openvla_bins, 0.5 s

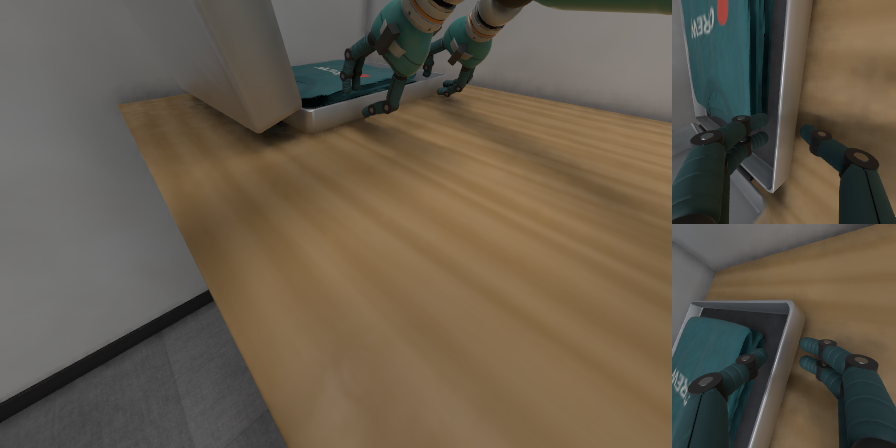R 237 -341 560, -9 1 100, 78 62 6, 34, tips 0 -26 145, 12 25 146, -12 25 147. L 45 -226 424, -39 22 89, 54 84 3, 34, tips 0 26 146, 12 -25 146, -12 -25 147. Base. Head 0 42. Camera 161, 0 -74 -67

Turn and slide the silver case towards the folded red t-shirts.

127 133 133 128 128 128 69 128 128 128 128 128 128 128 128 128 128 133 133 128 128 128 68 128 128 128 128 128 128 128 128 128 128 128 128 128 128
